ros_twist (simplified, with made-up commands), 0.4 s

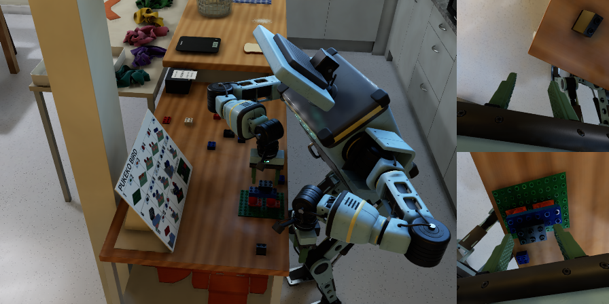R 350 64 108, -1 -1 -100, 90 -43 0, 65. L 360 354 72, 0 0 -100, -23 -97 0, 52. Base. Camera 883 1119 1164, -28 -73 -62, -94 34 1

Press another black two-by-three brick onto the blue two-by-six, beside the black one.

right_twist: {linear: {x: 0.074, y: -0.205, z: 0.038}, angular: {x: 0.00, y: 0.00, z: 0.00}}
right_gripper: {position: 0.068}
left_twist: {linear: {x: 0.000, y: 0.000, z: 0.000}, angular: {x: 0.00, y: 0.00, z: 0.00}}
left_gripper: {position: 0.052}
cmd_vel: {linear: {x: 0.000, y: 0.000}, angular: {z: 0.000}}
